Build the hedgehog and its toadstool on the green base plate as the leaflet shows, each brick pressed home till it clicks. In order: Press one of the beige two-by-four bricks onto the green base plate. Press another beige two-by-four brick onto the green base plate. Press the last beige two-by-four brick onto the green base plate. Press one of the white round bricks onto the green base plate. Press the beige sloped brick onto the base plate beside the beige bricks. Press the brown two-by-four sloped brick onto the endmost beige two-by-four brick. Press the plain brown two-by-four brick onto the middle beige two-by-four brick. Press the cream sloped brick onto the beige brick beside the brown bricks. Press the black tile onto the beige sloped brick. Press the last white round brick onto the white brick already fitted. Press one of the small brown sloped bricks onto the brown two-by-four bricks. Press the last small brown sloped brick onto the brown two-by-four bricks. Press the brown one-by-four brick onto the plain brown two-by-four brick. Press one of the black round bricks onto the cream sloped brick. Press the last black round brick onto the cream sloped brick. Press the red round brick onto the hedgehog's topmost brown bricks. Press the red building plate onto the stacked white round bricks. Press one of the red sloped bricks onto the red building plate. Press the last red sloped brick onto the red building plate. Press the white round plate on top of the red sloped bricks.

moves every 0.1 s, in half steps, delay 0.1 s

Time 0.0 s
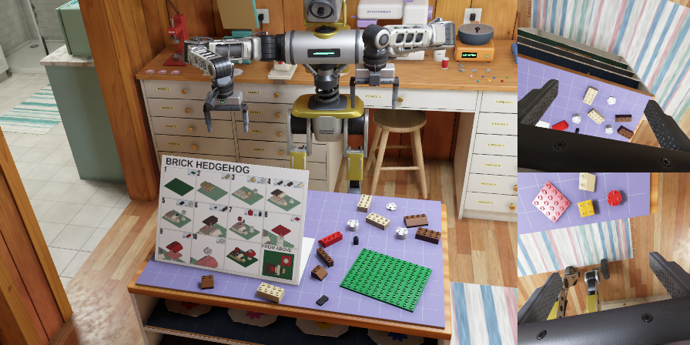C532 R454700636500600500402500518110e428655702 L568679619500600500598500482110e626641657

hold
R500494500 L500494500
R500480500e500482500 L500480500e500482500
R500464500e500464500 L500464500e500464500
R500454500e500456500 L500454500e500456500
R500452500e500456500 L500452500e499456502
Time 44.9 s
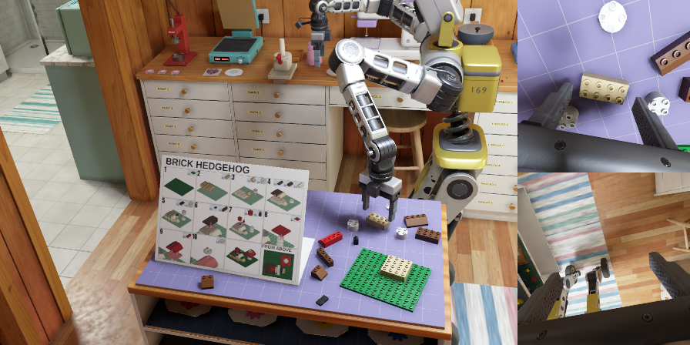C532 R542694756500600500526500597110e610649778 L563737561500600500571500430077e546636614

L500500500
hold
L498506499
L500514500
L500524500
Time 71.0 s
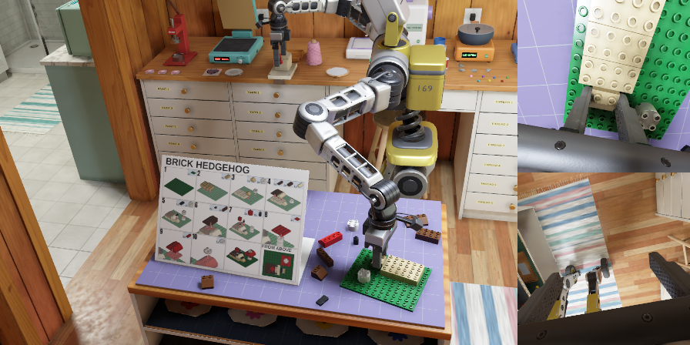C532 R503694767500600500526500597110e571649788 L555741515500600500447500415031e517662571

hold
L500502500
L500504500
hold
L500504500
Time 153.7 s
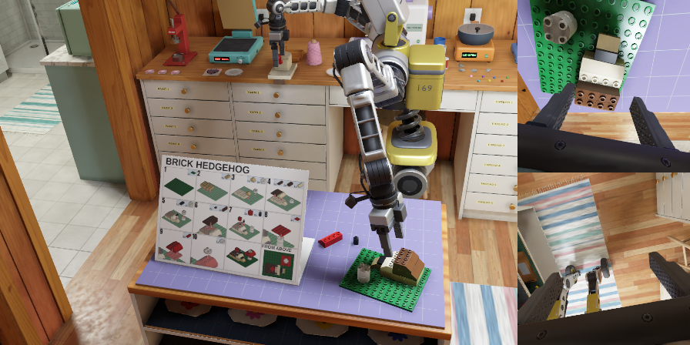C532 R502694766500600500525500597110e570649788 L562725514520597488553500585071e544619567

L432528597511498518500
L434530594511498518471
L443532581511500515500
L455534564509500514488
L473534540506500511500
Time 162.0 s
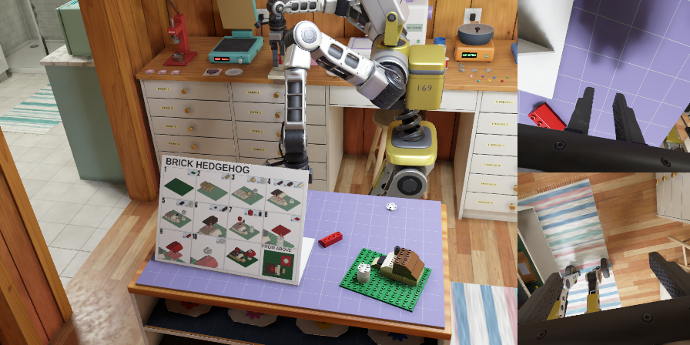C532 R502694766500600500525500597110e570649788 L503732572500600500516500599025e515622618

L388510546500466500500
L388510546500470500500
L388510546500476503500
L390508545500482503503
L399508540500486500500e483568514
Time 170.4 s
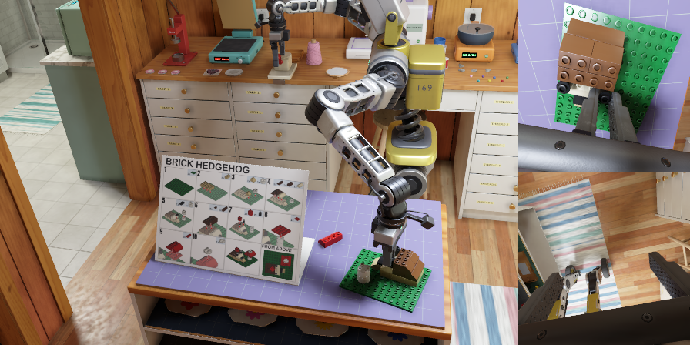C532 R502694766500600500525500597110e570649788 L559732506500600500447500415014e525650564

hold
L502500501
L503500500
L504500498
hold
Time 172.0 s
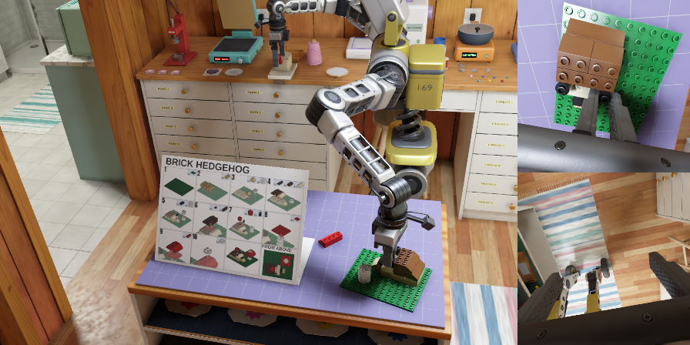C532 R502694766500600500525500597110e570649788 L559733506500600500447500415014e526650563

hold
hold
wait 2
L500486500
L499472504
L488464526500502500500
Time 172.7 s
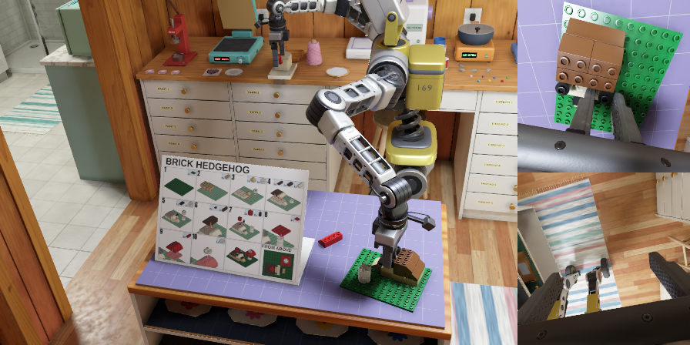C532 R502694766500600500525500597110e570649788 L559732506500600500447500415022e526650563

L475466550500506500500
L459478578500510500500
L450494600500510500505
L447504607500510500500
L444508607501512498500
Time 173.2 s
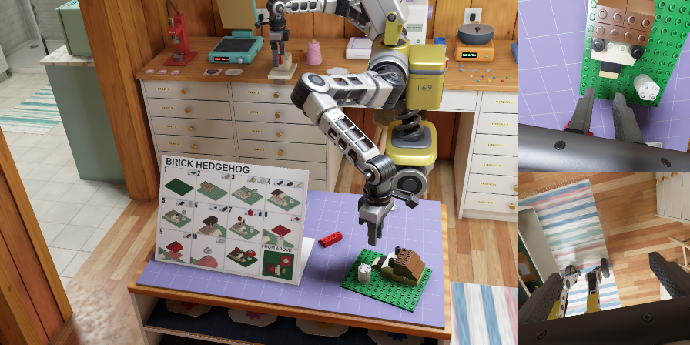C532 R502694766500600500525500597110e570649788 L552726519500600500443500418024e516642578

L439510604501512498500
L432510600500510500500
L426510595502508501500
L420508589503506500504
L414508584503504500500e499494602
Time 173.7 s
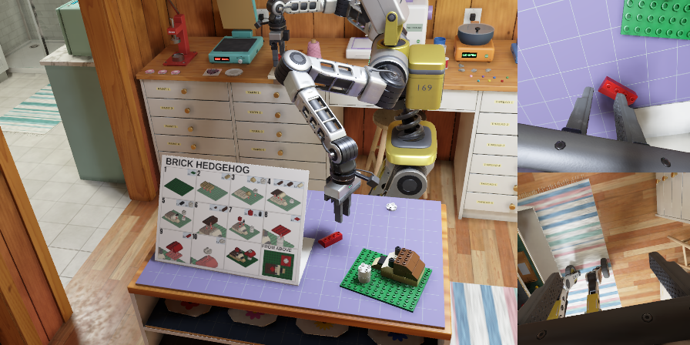C532 R502694766500600500525500597110e570649788 L533728550500600499434499425027e507637607

L411510581500504500500e507498599
L408510576500504500500
L406510572502504501500
L401510568
L400510567500502500503
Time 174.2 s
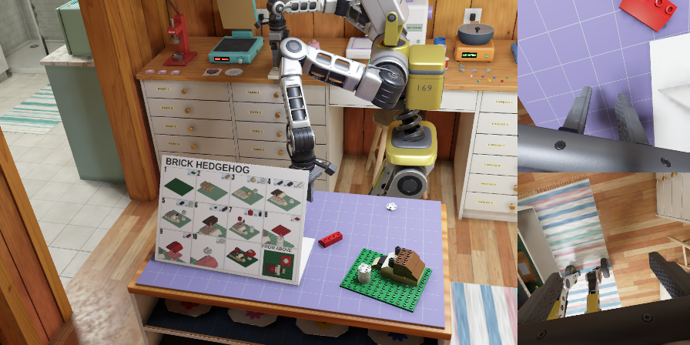C532 R502694766500600500525500597110e570649788 L508731572500600500431500427031e509639634

L398508565
L398508565
L398508565502500501500
L400510567502502501500e501524517
L400508567e498524509
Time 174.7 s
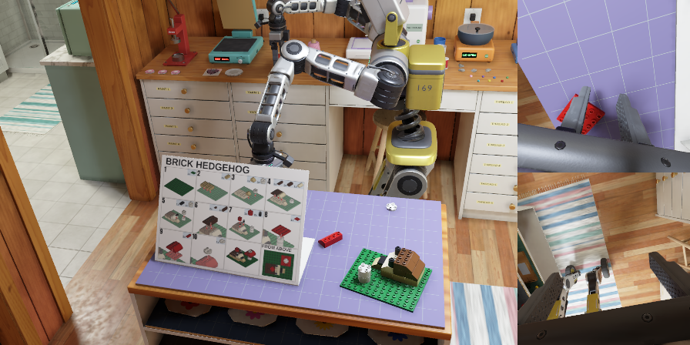C532 R502694766500600500525500597110e570649788 L483733589501600500430500428034e511646647

L401506568502502501503e495530503
L401508568e493534496
L404508568e488534484
L414506563
L424506554499502502507
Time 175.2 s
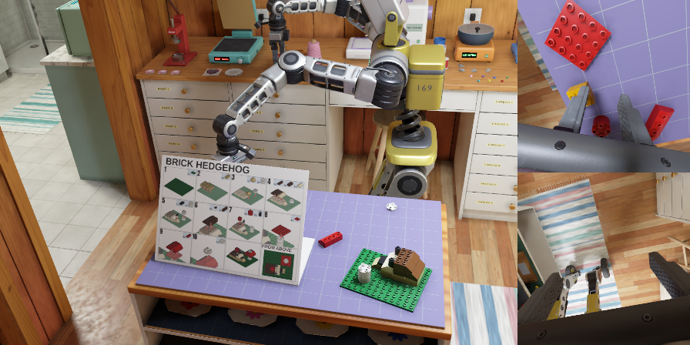C532 R502694766500600500525500597110e570649788 L453735609501600500429501429037e509655647

L446506538
L468508522
L486504509
L496502502502500501500
hold
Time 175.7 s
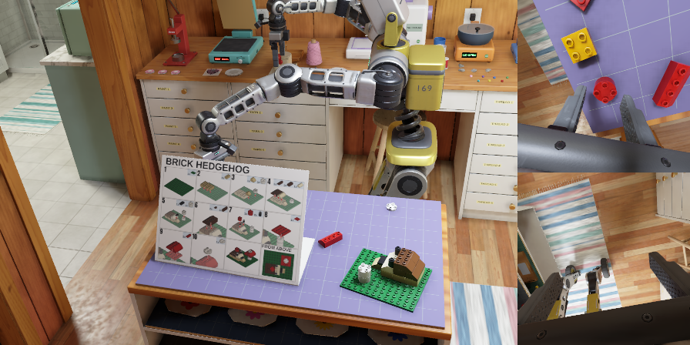C532 R502694766500600500525500597110e570649788 L441737619500600499429500430044e506662641

hold
L500506500
L497514500
L497524500
L497528500
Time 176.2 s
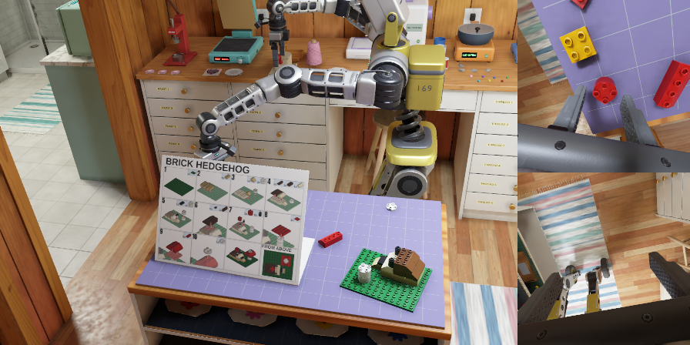C532 R502694766500600500525500597110e570649788 L440738619500600500429500430044e506663641

L500524500
L500518500
hold
hold
L500500500500500500460
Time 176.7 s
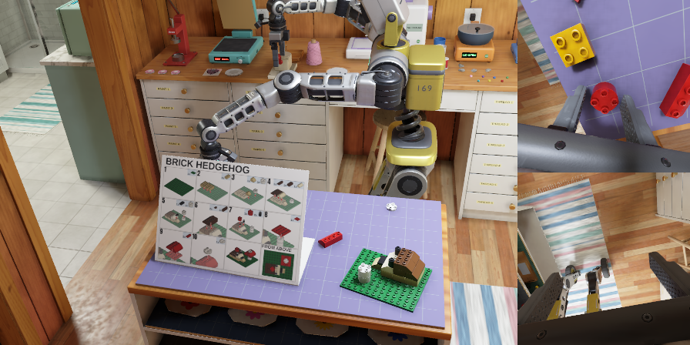C532 R502694766500600500525500597110e570649788 L440744619500600500429500430044e505667639

L500500500500500500460
L500500500500500500460
L500500500500500500490
L500500500500500500490
L500500500500500500490
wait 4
L505490497
L512478492500502500500
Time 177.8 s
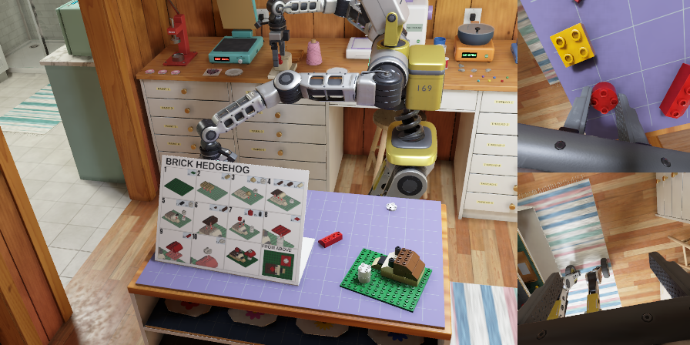C532 R502694766500600500525500597110e570649788 L440744619500600500429500430031e505667639

L532468478500506500500
L554464462500510500500
L574466448500514500500
L588472438498516499500
L593478435500516497500e517448514
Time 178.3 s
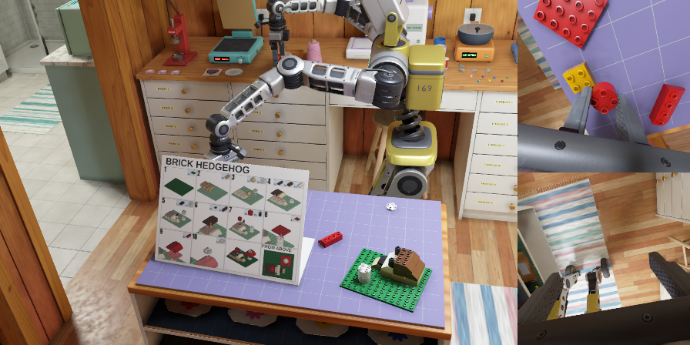C532 R502694766500600500525500597110e570649788 L451736611499600500424499435031e509656647

L595484434500516497500e510454501
L596486432500516500500e507458492
L597488434500516500500e503464484
L596490435498518499500e500468476
L595492434498518499500
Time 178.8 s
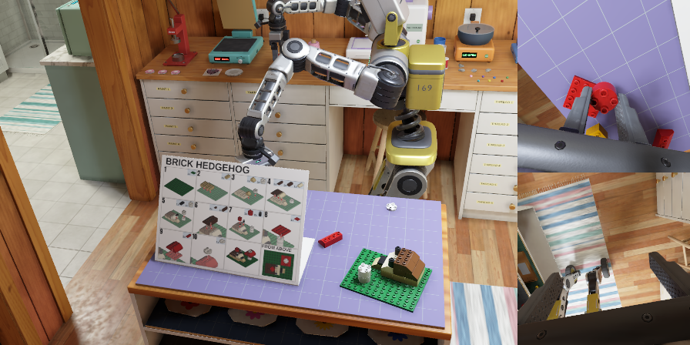C532 R502694766500600500525500597110e570649788 L475732595499600501416499446031e512643647

L595492434498518499500
L595492434500518497500
L594490431501520498500
L593490432500522500500
L595492434498522499500e496474425
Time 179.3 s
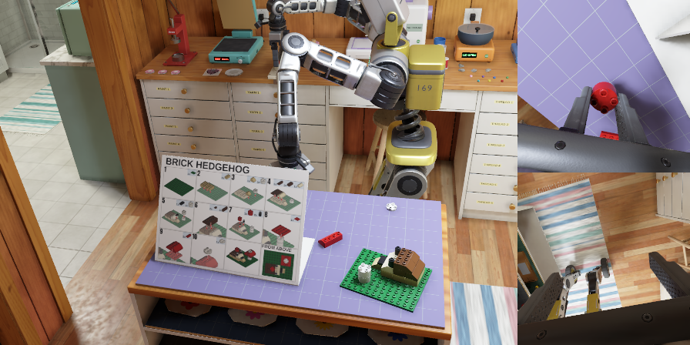C532 R502694766500600500525500597110e570649788 L504729575500600501407500463031e510636635

L593492432498524499500e500476415
L590492430500532500500
L588492426500536500500
L584492419500532500500
L578492414498524499500
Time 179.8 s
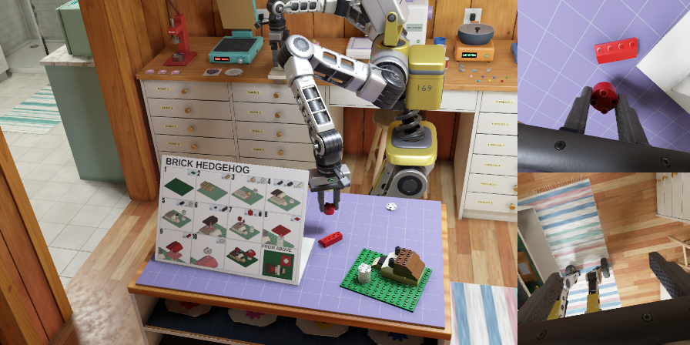C532 R502694766500600500525500597110e570649788 L529727555500600501401500489031e511630610

L573494413498516499500
L570494410498510499500
L571494408
L571494408
L570496410499500502500
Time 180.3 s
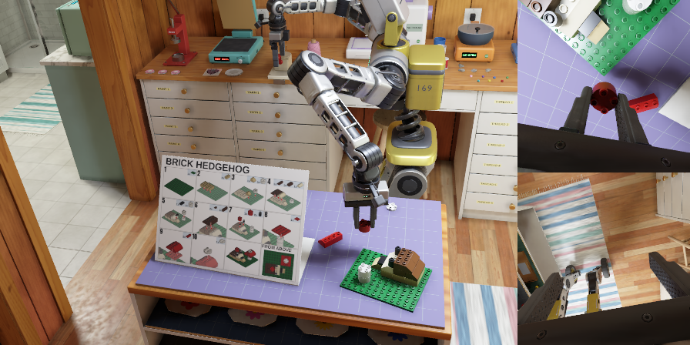C532 R502694766500600500525500597110e570649788 L550725531501600501400500503031e517633583

L566496412
L558500424
L547504440
L527510463
L510514485
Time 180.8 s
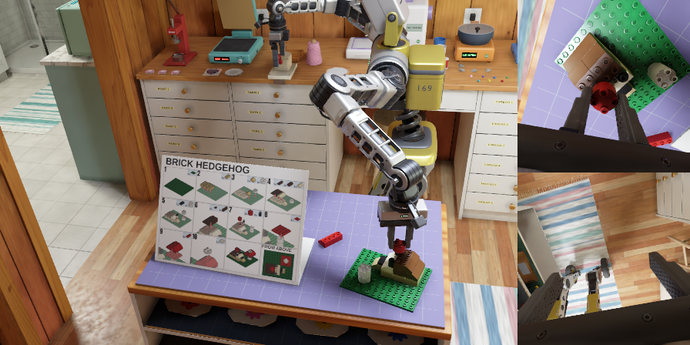C532 R502694766500600500525500597110e570649788 L567725509500600501400500503031e530640563

L501510496
L498504499500502500500
hold
L500500500500500500500
L502500501
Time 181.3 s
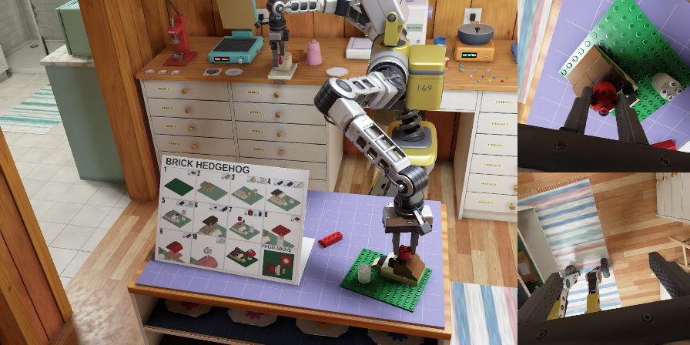C532 R502694766500600500525500597110e570649788 L568727507500600500400500504031e532642561

hold
L502502501
hold
L499504502
hold
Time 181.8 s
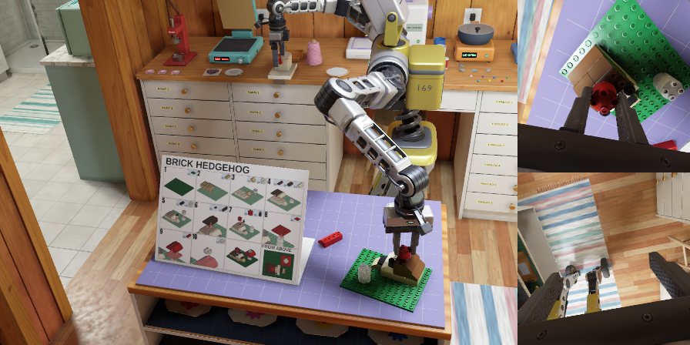C532 R502694766500600500525500597110e570649788 L569727507500600500400500503031e532642561

L500502500
L500504500
L500506500
L500508500
L500514500
L500518500
L500518500
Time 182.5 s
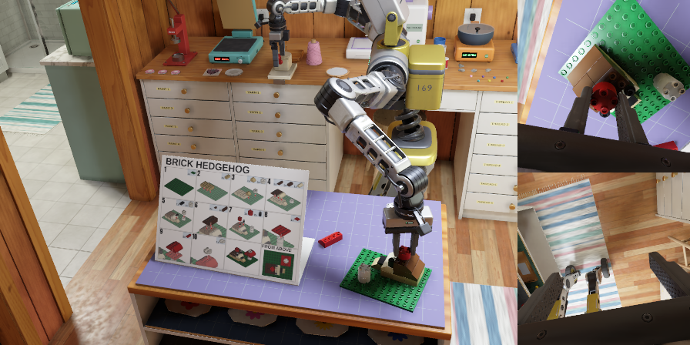C532 R502694767500600500525500597110e570649788 L569728507500600500400500504031e532642561

L500516500
hold
hold
L500510500
L500504500500500500510
L500502500500500500508
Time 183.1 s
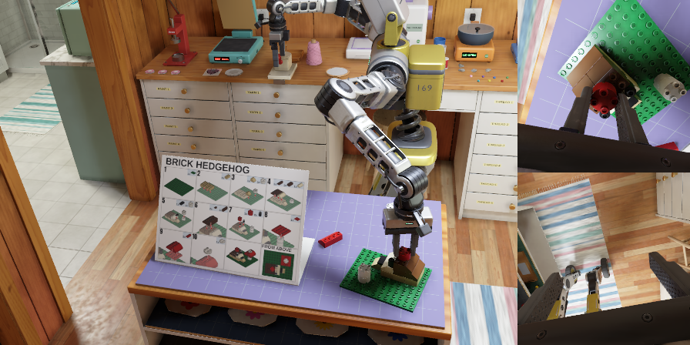C532 R502694766500600500525500597110e570649788 L569728507500600500400500504033e532642561

hold
hold
hold
hold
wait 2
L500488500
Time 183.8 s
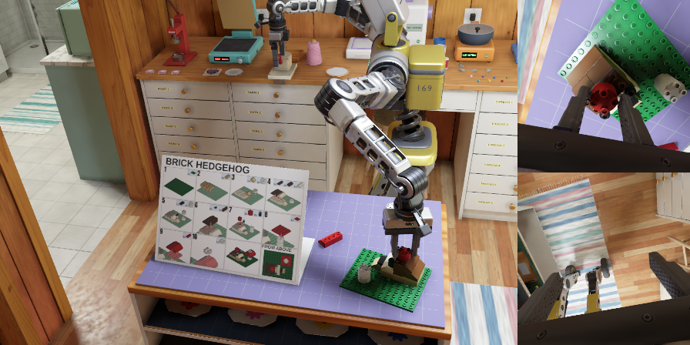C532 R502694766500600500525500597110e570649788 L569728507500600500400500504039e532642561

L497474503
L486464519
L472466539
L449480565
L434496586501500498508
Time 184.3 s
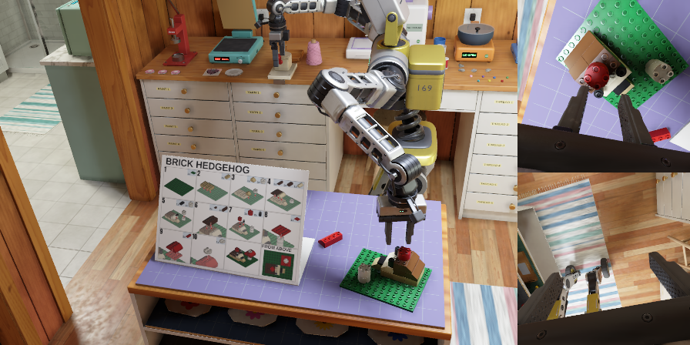C532 R502694766500600500525500597110e570649788 L564721513500600499400500503039e528638566

L429506594
L427508596502500501504
L429510594502498501500
L427512593502494501500
L424512590500492500500
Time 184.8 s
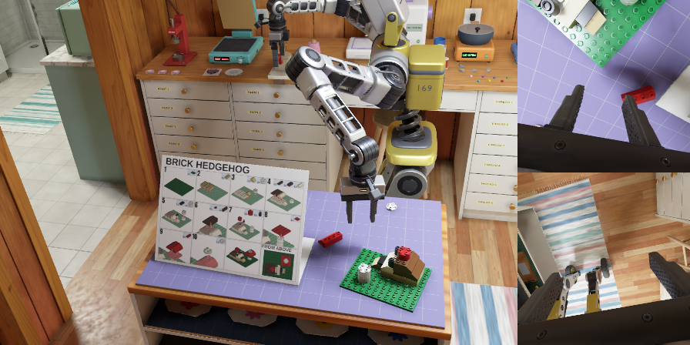C532 R502694766500600500525500597110e570649788 L544723539500600500400500502049e515630590

L421514588501488498505
L418518585503482500500
L417520584502478501503
L416520581500476500500
L413520578500474500504
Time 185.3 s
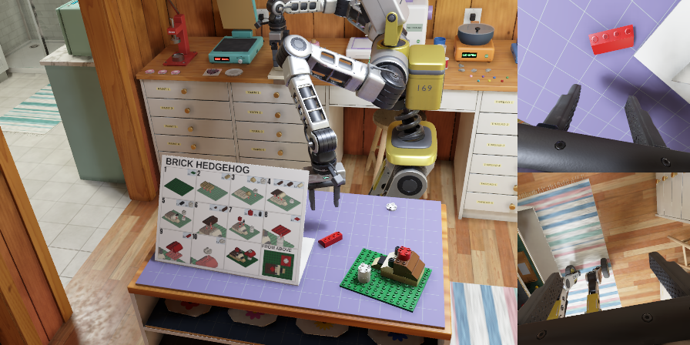C532 R502694766500600500525500597110e570649788 L524727561500600500401500489057e509632619

L411520579502478501500
L411518579502482501500e512516574
L412516580502486501500
L413514578502488501505
L413514578500490500500
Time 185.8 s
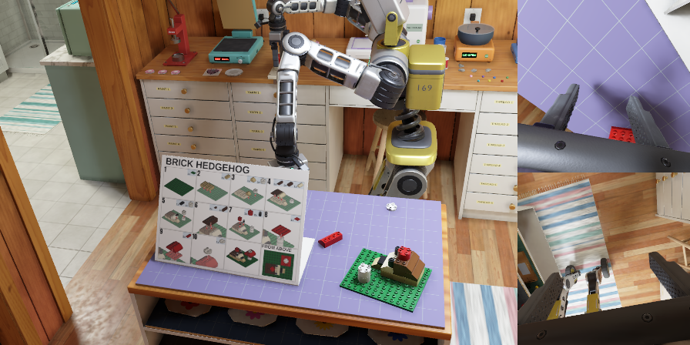C532 R502694766500600500525500597110e570649788 L500732583500600500404500471061e511638642

L413514578500494500503
L420514571502496501500
L432512560502496501507
L452510543500496500500
L473508525
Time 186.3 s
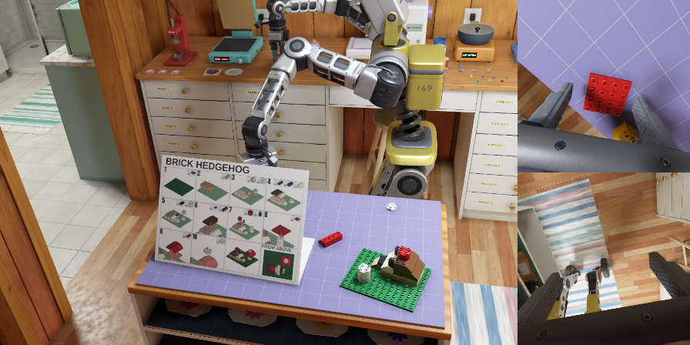C532 R502694766500600500525500597110e570649788 L476736604501600500406501465076e514645653

L488506511
L496502502
hold
hold
L500508500
L500518500
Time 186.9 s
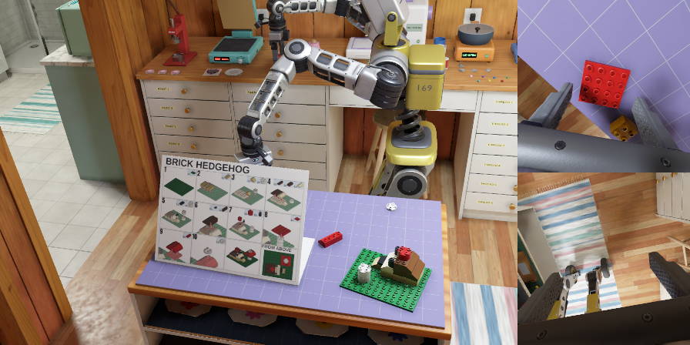C532 R502694766500600500525500597110e570649788 L474737606501600500407501464076e514647654

L503528500
L503534500
L500532500e494508492
L500522500e494506492
L500510500
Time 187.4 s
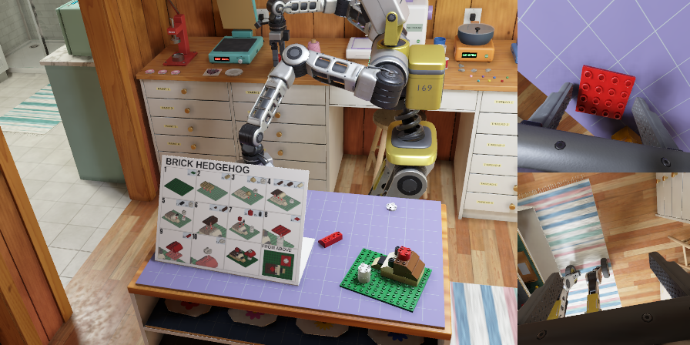C532 R502694766500600500525500597110e570649788 L474744606501600500407501464076e513651653

hold
hold
L500500500502500501460
L500500500502500501460
L500500500500500500460
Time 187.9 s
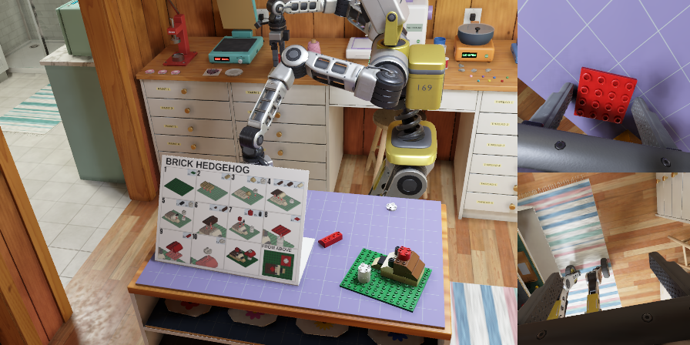C532 R502694766500600500525500597110e570649788 L474746606500600500407500464075e512651653

L500500500500500500490
L500500500500500500490
L500500500500500500490
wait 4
L508494494
L522486484
L543480466
L561478447500502500500
